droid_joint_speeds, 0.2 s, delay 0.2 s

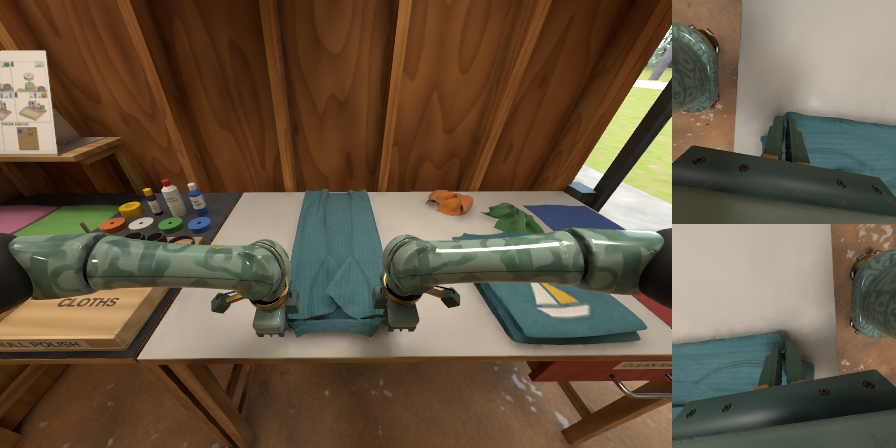R joints 99 32 -105 110 98 -88 17, 488 -116 850, 19 1 -98, -98 0 -19, 7. L joints 98 33 -104 111 97 -88 19, 480 114 846, 18 -1 -98, 98 0 18, 6. Torso joints 265. Base. Head 0 35. Camera 185 0 1317, 81 0 -58, 0 -100 0

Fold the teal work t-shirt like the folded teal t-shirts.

[0.13, 0.06, -0.02, 0.33, -0.07, -0.10, 0.32, 0.93, 0.13, 0.05, -0.02, 0.33, -0.07, -0.10, 0.32, 0.95, 0.000, 0.000, 0.000, 0.00, 0.00, 0.00]
